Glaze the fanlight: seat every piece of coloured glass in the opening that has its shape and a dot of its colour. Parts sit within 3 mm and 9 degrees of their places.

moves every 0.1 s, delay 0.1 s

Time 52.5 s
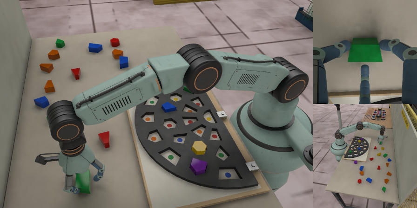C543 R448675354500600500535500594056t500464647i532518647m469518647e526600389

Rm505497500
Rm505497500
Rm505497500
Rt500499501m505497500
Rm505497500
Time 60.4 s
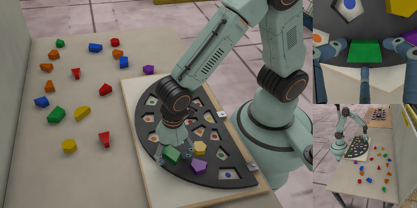C543 R514672377503600502531501405069t500457646i537522647m464521646e567552406

R492487501500501500500m501500500
R484490502m501499500
R470491504500502501500
R457492506500503502500
R445494507499503502500
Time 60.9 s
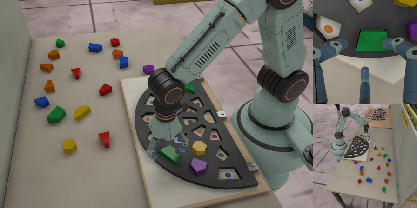C543 R506666378502600502530501405069t500457646i537521647m463521647e566552407

R438495509499503503500
R435497510499503503500
R435498509499504503500
R435501509499504503500
R435503509499503503500
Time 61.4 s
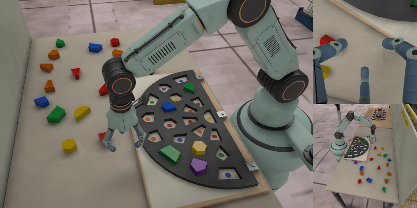C543 R473663382499600500523501403069t500457646i537521647m463521647e548564406

R434506509499503503500
R437508508499504504500
R444511507499504503500
R454512506499503503500
R469512504
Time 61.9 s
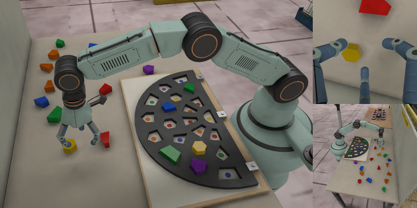C543 R439666387495600499517500401069t500457646i537521647m463521647e525590406

R482511502
R492507500
hold
R500500500
hold
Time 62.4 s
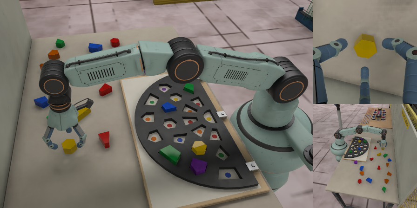C543 R430671388493600498516499401069t500457646i537521647m463521647e519606406

R500501500t500505500i495498500m504498500
R500505499
R500510499501501501500t500505500i495498500m504498500
R499511499t500505500i495497500m504498500
R500508500t500505500i495497500m504498500
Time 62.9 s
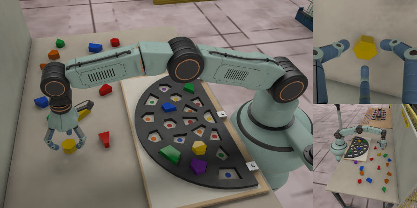C543 R430673388493600499515500401060t500462646i533519647m466519647e519605406

R500505500t500505500i495497500m504498500
R500502500t500505500i495497500m504498500
R500501500t500505500i495497500m504498500
Rt500505500i495497500m504498500
Rt500505500i495497500m504497500
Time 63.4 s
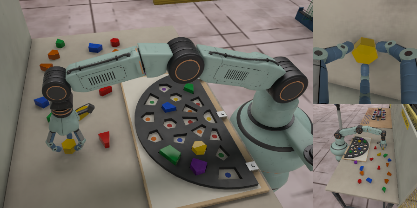C543 R429676388492600499515500401046t500470646i526515647m472516647e519605406

Rt500499500i500499500m504497500
Rt500501500i498498499m501499500
Rt500504498i494496497m505498498
Rt500509497i489494496m508496497
Rt500510497i487493495m511494496
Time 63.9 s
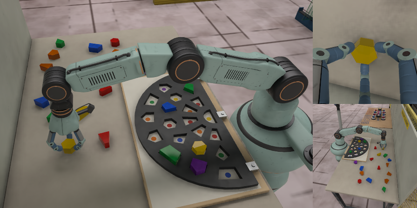C543 R429676388492600499515500401041t500471647i524514647m475514647e519605406

R500497500m510494496
R500494500
R500489500t500507498i490494496m508495497
R500485500t500506498i492495497m506496498
R500482500m507496498
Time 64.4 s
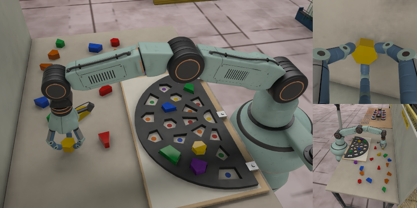C543 R429673388492600499515500401039t500473646i523513646m475514646e519605406

R500483500t500508497i490494496m508495497
R500490500i489493496m510494496
Rt500509497
hold
hold
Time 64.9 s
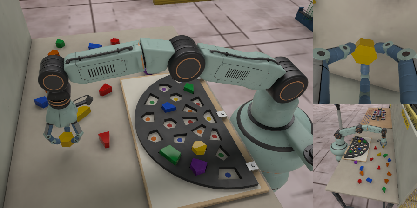C543 R429667388492600499515500401039t500473646i523513647m475514646e519604406

R506497504500501500500
R514493509500502500500
R525491516500505500500
R536492523500507499500
R546492529499509499500
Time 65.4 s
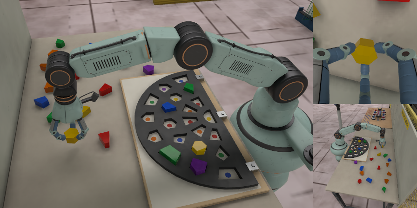C543 R435665391492600500511500401038t500473646i523513647m476514646e524591408

R552493533499510499500
R555495535500510499500
R555496535501510498500
R554497535501510498500
R554498535500511498500
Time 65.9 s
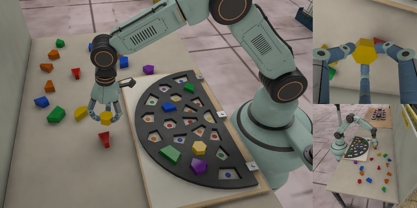C543 R463662409492600500493499400038t500473646i523513647m476514646e546564417

R554498535500511498500
R554499535500510498500
R554500535500510498500
R554501534501511498500
R554501534501511498500
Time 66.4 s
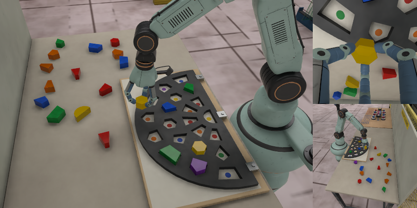C543 R492661428494600500474499404038t500473646i523513647m476514646e567550424

R553502534500510498500
R546504530500509499500
R537505524501507499500
R525505517501505498500
R514505510
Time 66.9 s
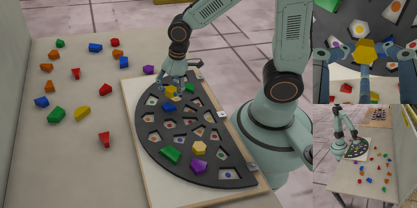C543 R518663445494600502457499410038t500473646i523513647m476514646e584544426

R506507505500501499500
R502509501
R500506500
hold
hold
